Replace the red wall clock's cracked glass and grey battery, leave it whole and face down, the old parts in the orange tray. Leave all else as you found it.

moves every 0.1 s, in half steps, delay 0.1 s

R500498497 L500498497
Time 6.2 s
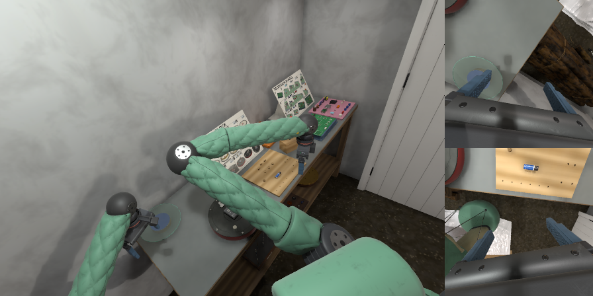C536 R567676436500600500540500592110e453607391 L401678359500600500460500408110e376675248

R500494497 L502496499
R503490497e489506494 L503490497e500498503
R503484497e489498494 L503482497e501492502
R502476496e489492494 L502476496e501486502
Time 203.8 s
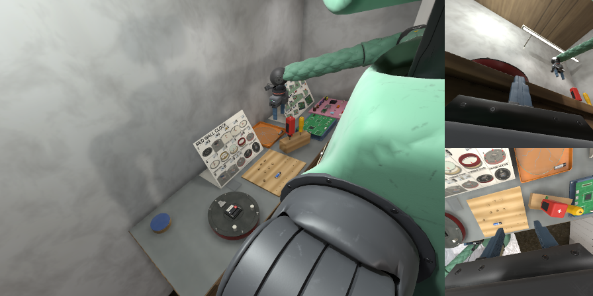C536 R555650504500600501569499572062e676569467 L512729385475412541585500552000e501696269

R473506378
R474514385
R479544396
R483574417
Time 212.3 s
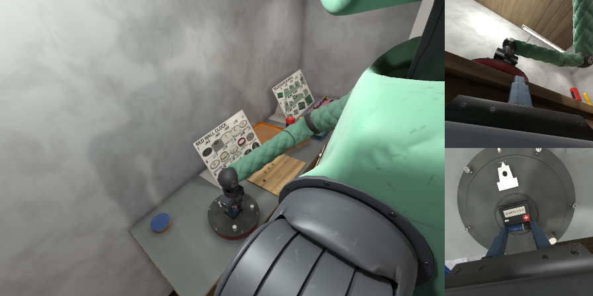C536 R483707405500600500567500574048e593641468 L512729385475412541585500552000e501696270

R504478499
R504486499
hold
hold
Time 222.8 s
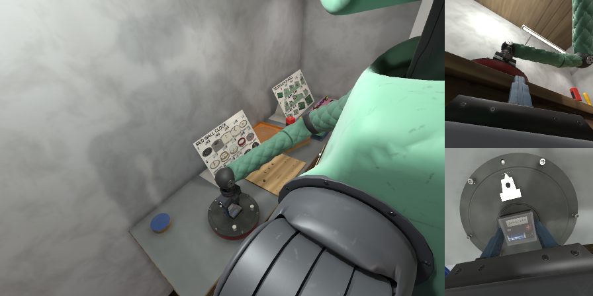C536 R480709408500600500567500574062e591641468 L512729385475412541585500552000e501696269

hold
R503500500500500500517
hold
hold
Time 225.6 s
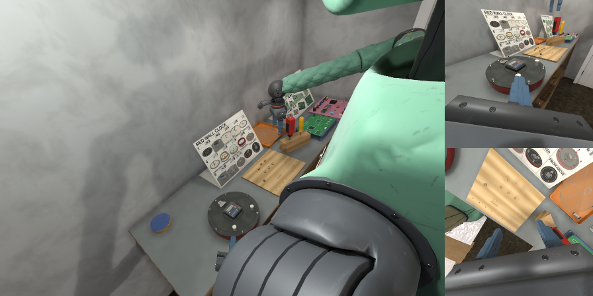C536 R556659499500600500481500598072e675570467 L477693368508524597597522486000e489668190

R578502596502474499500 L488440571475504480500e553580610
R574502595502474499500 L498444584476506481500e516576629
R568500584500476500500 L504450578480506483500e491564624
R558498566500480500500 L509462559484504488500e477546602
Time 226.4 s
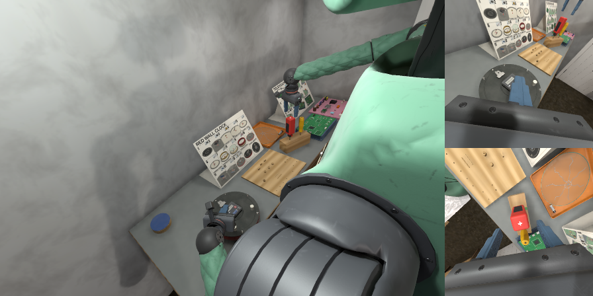C536 R577659525500600500457501590072e682564463 L477677389519542588598500479000e496687222

hold
hold
hold
R504504502 L503502503
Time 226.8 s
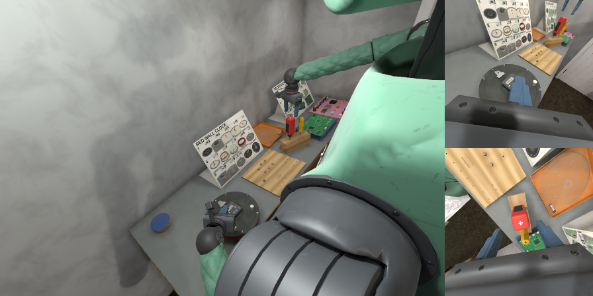C536 R577659525501600500457500590072e682564463 L477677389519542589598500479000e496687222

hold
hold
L504498499
hold
hold
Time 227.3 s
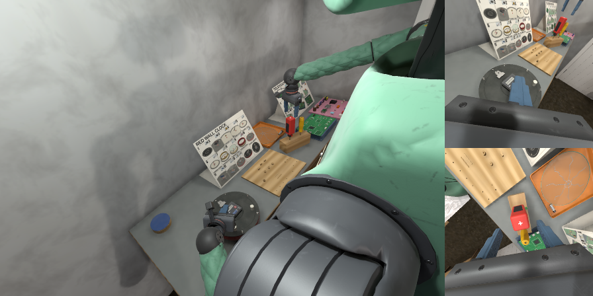C536 R577660525501600500457500590072e681564463 L477677390519542589598500479000e496687222

hold
R503502500
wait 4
R504500499
R504498499 L503500497
hold
hold
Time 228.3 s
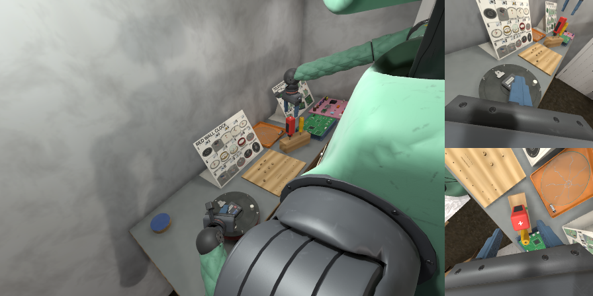C536 R577659525501600500457500590072e682564463 L477677389519542589598500479000e496687222

hold
R503530503498502501500
R502560506497504503500
R502578506
R504578502
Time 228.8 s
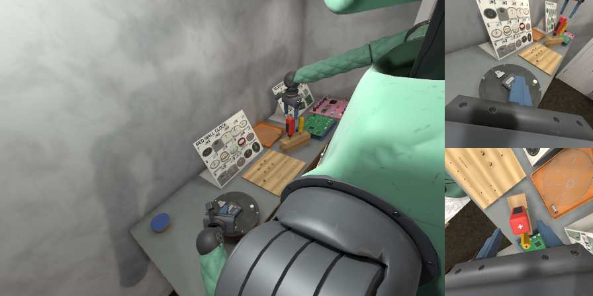C536 R577668526500600498458501591072e679567465 L477677389519542589598500479000e496687222

R503578497500500500500
R503566497
R504548499
R503532497
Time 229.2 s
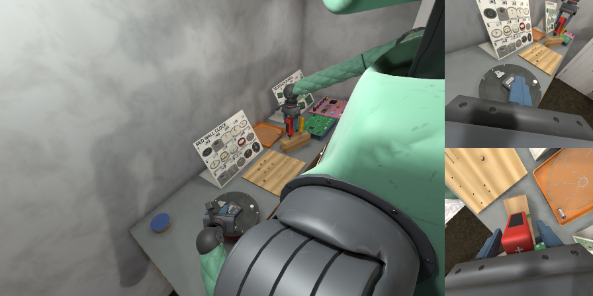C536 R577684526500600498459502591072e675572467 L477677389519542589598500479000e496687222

R504516499
hold
hold
R503500500500500500460
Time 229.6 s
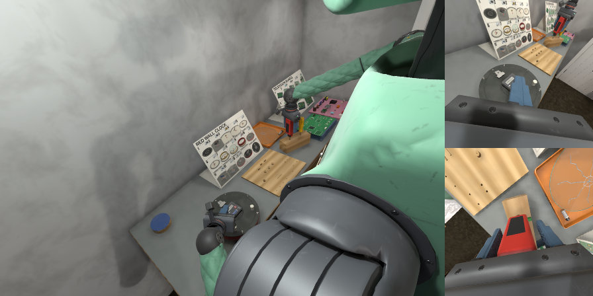C536 R577687526500600498458502591072e675573467 L477677389519542589598500479000e496687222

R503500500500500500460
R503500500500500500460
R503500500500500500460
R503500500500500500490
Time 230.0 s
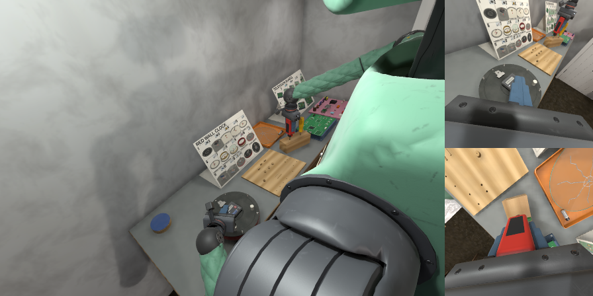C536 R577686526500600498458502591042e675573467 L477677389519542589598500479000e496687222

R503500500500500500490
R503496500500500500490
R504472502
R504444502
R504428502
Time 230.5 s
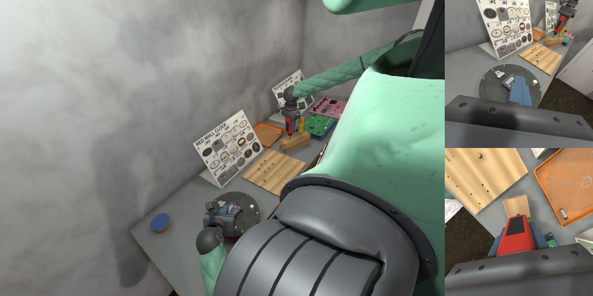C536 R577681526500600498458502591042e676571466 L477677389519542589598500479000e496687222

R503426500
R503436500
R501450502
R503472503
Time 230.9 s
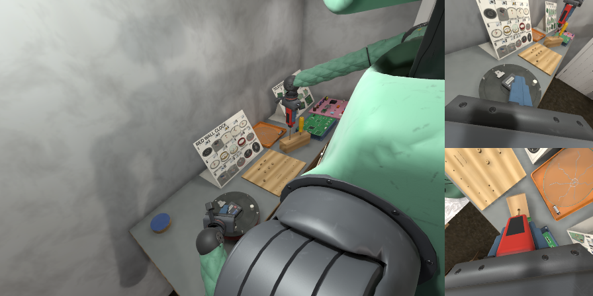C536 R577667526500600498458501591042e679566464 L477677389519542589598500479000e496687222

hold
hold
hold
R478488466500482500500
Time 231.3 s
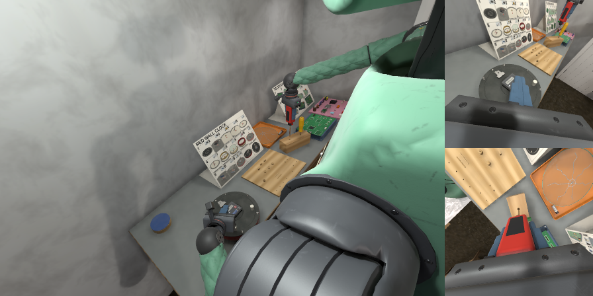C536 R577666526500600498458502591042e680566464 L477677389519542589598500479000e496687222

R452478433501462502500
R438472416501452502500
R435470413498450501500
R433470407498448501500e461524528
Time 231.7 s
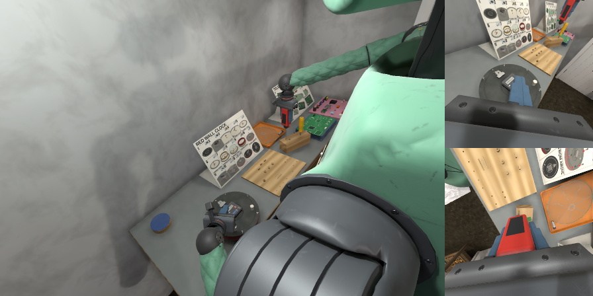C536 R566661512500600499435501576042e679567465 L477677389519542589598500479000e496687222

R431472409498448501500
R431470409498446501500
R433474407500446500500
R434478409500448500500
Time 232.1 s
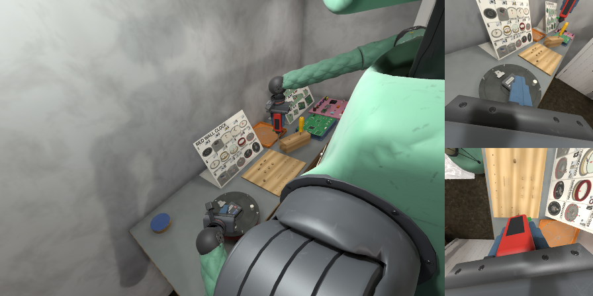C536 R548655490501600499408501540042e672571470 L477678389519542589598500479000e496687222

R432480406498448501500
R433486407498446501500
R434490412500448500500
R433494407500448500500
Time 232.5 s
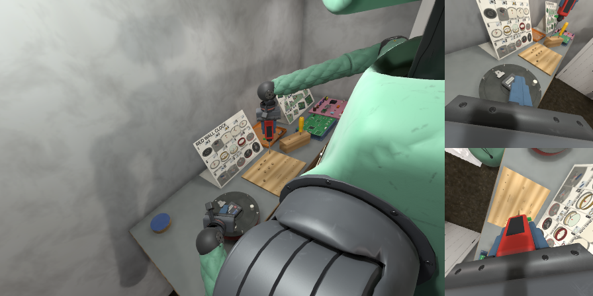C536 R534652472501600499400501505042e663577475 L477677389519542589598500479000e496687222

R434500412498450501500e398548538
R435506410498448501500
R434508409500448503500
R435514410500450503500
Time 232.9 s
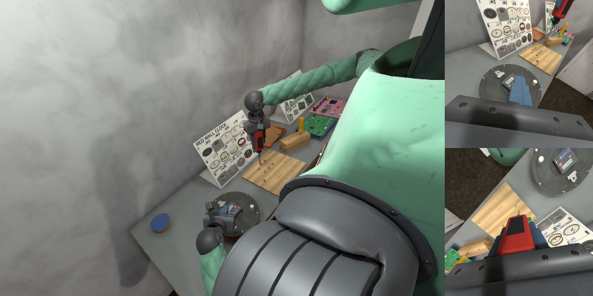C536 R517653450501600499408501461042e640589483 L477678389519542589598500479000e496687222

R434518409498448501500
R434522409500448500500
R435526410500448500500
R434526409498448501500e364548502
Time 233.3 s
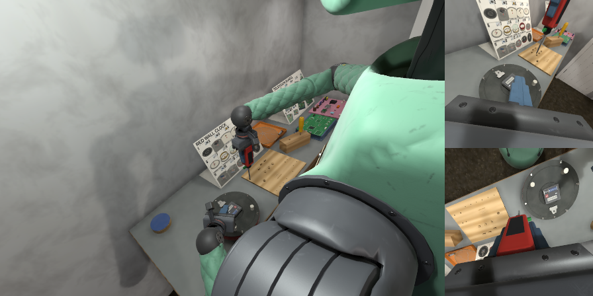C536 R501658430501600500431501428042e615601486 L477677389519542589598500479000e497687222

R434526412500450503500e364540496
R434526409500448503500
R437526412498450501500
R450520427500458500500
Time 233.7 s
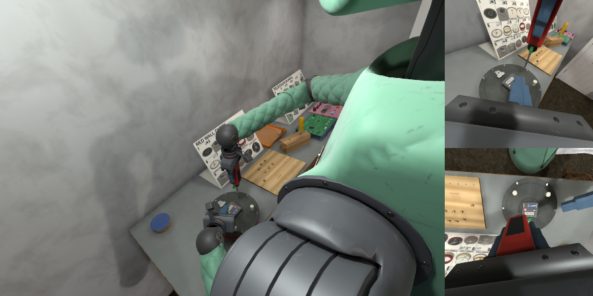C536 R485664411501600500463500407042e589609485 L477677389519542589598500479000e497687222

R462514441501466502500
R476508454500482503500
R490502464
R499498480
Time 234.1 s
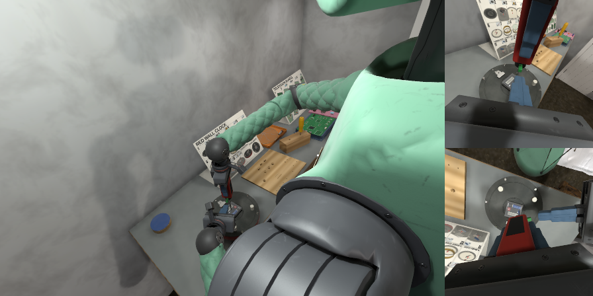C536 R479667400500600500478500402042e576613482 L477677389519542589598500479000e497687222

R502498496500500500500
hold
hold
hold
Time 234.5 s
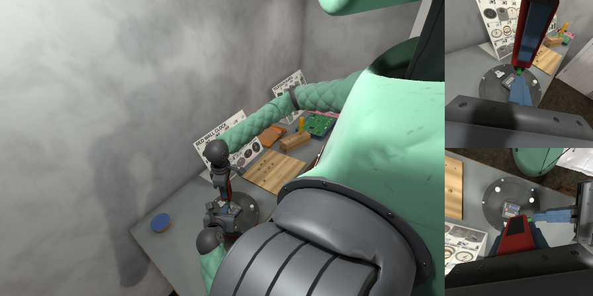C536 R478667399500600500478500402042e575613482 L477677389519542589598500479000e497687222

hold
R503496500
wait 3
R502498493
R500498484
R500498482
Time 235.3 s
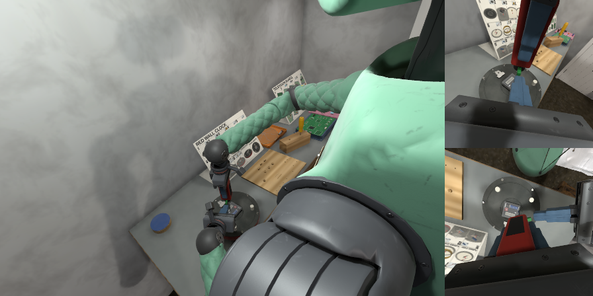C536 R478667398500600500478500402042e574614481 L477677389519542589598500479000e497687222

R498496483
L504498502
R504498499
R507498515
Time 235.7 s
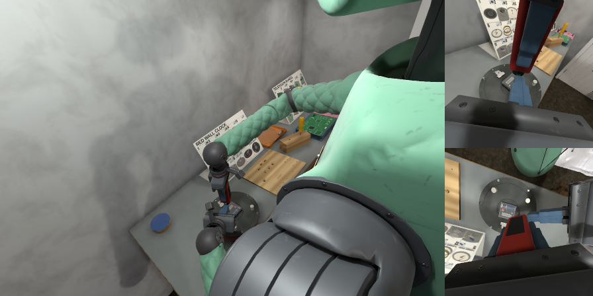C536 R477667396501600500478500402042e572614481 L477677389519542589598500479000e497687222

R508498525
R507498518
hold
hold
